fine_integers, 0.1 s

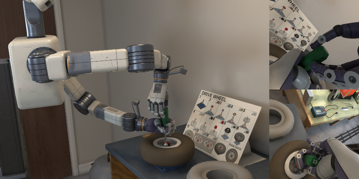R 553 -101 1107, 23 24 -94, -65 -68 -34, 26, tips 15 26 124, 21 68 126, 4 65 124, -12 61 122, -28 63 109. L 572 -157 1053, 27 -96 -3, -96 -27 6, 10, tips 9 -8 123, 20 -32 83, 5 -33 82, -9 -30 79, -18 -32 71. Base. Camera 86 -1429 1562, 24 94 -24, 96 -26 -6
55267,-10116,110650,-26180,10411,-1861,2559,1473,2585,12424,2057,6794,12586,362,6494,12441,-1238,6100,12186,-2788,6327,10906,57151,-15705,105328,14557,-10374,13469,964,917,-767,12348,1976,-3180,8343,516,-3281,8234,-944,-3041,7945,-1794,-3234,7095,0,0,0

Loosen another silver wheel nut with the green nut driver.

55254,-10140,110656,-26148,10405,-1873,1049,1631,3706,12185,2031,5684,12292,460,6414,12457,-1239,6093,12188,-2703,6374,10904,57616,-15963,105589,15221,-9789,14144,990,988,-782,12332,1977,-3173,8343,513,-3273,8232,-957,-3020,7797,-1745,-3216,7129,-18,-2,3
